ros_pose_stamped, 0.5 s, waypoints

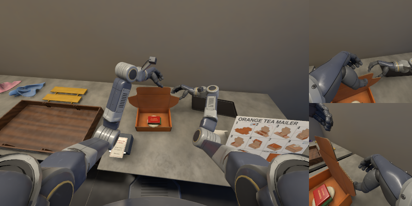R 614 -148 974, -12 72 -68, 88 39 26, 47, tips 15 16 124, 21 77 126, 4 78 125, -13 79 122, -28 81 109. L 570 -39 1138, 1 -64 -77, -100 2 -4, 47, tips 15 -16 125, 21 -77 125, 4 -78 125, -13 -78 122, -28 -80 109. Base. Head 0 52. Camera 111 -1 1524, 62 0 -78, 0 -100 0
right_pose: {position: {x: 0.6140, y: -0.1480, z: 0.9742}, orientation: {x: -0.459, y: -0.794, z: -0.307, w: 0.253}}
right_gripper: {position: 0.0470}
right_thumb: {thumb_x: 0.0149, thumb_y: 0.0156, thumb_z: 0.1242}
right_index: {index_x: 0.0207, index_y: 0.0774, index_z: 0.1255}
right_middle: {middle_x: 0.0043, middle_y: 0.0778, middle_z: 0.1249}
right_ring: {ring_x: -0.0128, ring_y: 0.0785, ring_z: 0.1218}
right_little: {little_x: -0.0278, little_y: 0.0806, little_z: 0.1092}
left_pose: {position: {x: 0.5702, y: -0.0391, z: 1.1377}, orientation: {x: 0.652, y: -0.678, z: 0.250, w: 0.231}}
left_gripper: {position: 0.0467}
left_thumb: {thumb_x: 0.0149, thumb_y: -0.0159, thumb_z: 0.1246}
left_index: {index_x: 0.0207, index_y: -0.0775, index_z: 0.1254}
left_middle: {middle_x: 0.0043, middle_y: -0.0777, middle_z: 0.1254}
left_ring: {ring_x: -0.0130, ring_y: -0.0784, ring_z: 0.1219}
left_little: {little_x: -0.0277, little_y: -0.0799, little_z: 0.1090}
base: {forward: 0.0000, left: 0.0000, turn_left: 0.000}
head: {pan: 0.000, tilt: 0.899}

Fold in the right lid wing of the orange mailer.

right_pose: {position: {x: 0.6139, y: -0.1463, z: 0.9745}, orientation: {x: -0.460, y: -0.794, z: -0.307, w: 0.252}}
right_gripper: {position: 0.0467}
right_thumb: {thumb_x: 0.0150, thumb_y: 0.0163, thumb_z: 0.1246}
right_index: {index_x: 0.0207, index_y: 0.0776, index_z: 0.1255}
right_middle: {middle_x: 0.0043, middle_y: 0.0773, middle_z: 0.1254}
right_ring: {ring_x: -0.0129, ring_y: 0.0783, ring_z: 0.1217}
right_little: {little_x: -0.0278, little_y: 0.0809, little_z: 0.1092}
left_pose: {position: {x: 0.5700, y: -0.0368, z: 1.1383}, orientation: {x: 0.652, y: -0.678, z: 0.250, w: 0.231}}
left_gripper: {position: 0.0471}
left_thumb: {thumb_x: 0.0150, thumb_y: -0.0154, thumb_z: 0.1246}
left_middle: {middle_x: 0.0043, middle_y: -0.0783, middle_z: 0.1254}
left_ring: {ring_x: -0.0129, ring_y: -0.0785, ring_z: 0.1219}
left_little: {little_x: -0.0277, little_y: -0.0800, little_z: 0.1090}
base: {forward: 0.0001, left: 0.0000, turn_left: 0.000}
